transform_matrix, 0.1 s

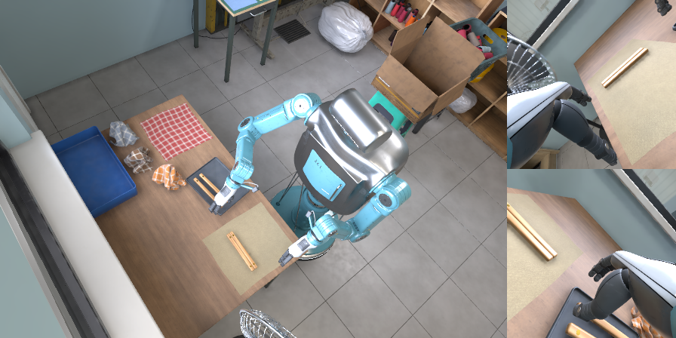R 526 -177 64, 1 1 -100, 100 7 1, 62, tips 15 8 124, 21 86 125, 4 86 125. L 422 162 89, 0 0 -100, -100 0 0, 96, tips 15 12 123, 21 -106 124, 4 -106 125. Base. Camera 948 261 1505, -39 -31 -87, -78 61 13
right matrix: -0.067 0.998 0.005 0.526 0.998 0.067 0.008 -0.177 0.007 0.006 -1.000 0.064; gripper: 0.062; thumb: 0.015 0.008 0.124; index: 0.021 0.086 0.125; middle: 0.004 0.086 0.125
left matrix: -0.001 -1.000 0.001 0.422 -1.000 0.001 -0.002 0.162 0.002 -0.001 -1.000 0.089; gripper: 0.096; thumb: 0.015 0.012 0.123; index: 0.021 -0.106 0.124; middle: 0.004 -0.106 0.125
base: 0.000 0.000 0.000

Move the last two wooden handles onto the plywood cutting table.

right matrix: -0.085 0.996 -0.003 0.519 0.996 0.085 0.009 -0.215 0.009 -0.003 -1.000 0.063; gripper: 0.063; thumb: 0.015 0.009 0.124
left matrix: -0.001 -1.000 0.001 0.422 -1.000 0.001 -0.001 0.162 0.001 -0.001 -1.000 0.089
